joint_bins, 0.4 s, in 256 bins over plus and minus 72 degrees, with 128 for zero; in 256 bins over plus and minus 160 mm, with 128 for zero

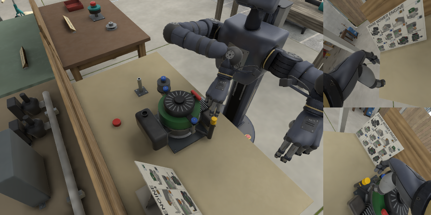R joints 108 -2 -85 97 69 -84 79, 450 168 1001, 7 0 -100, 92 38 6, 40, tips 15 19 124, 24 74 125, 6 75 125, -10 41 66, -21 39 60. L joints 109 82 -72 110 79 -96 41, 460 440 1072, 0 0 -100, -96 -29 0, 63, tips 15 -8 124, 24 -85 125, 6 -85 125, -10 -40 66, -21 -39 60. Torso joints 569. Base. Camera 932 450 1639, -37 -53 -76, -78 62 -4

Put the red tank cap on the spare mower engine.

127 128 128 127 128 129 127 106 128 128 128 128 128 128 128 128 128 128 128 128 128 128 128 128 127 128 127 128 128 128 166 128 128 128 128 128 128 128 128 128 128 128 128 128 128 128 128 156 128 128
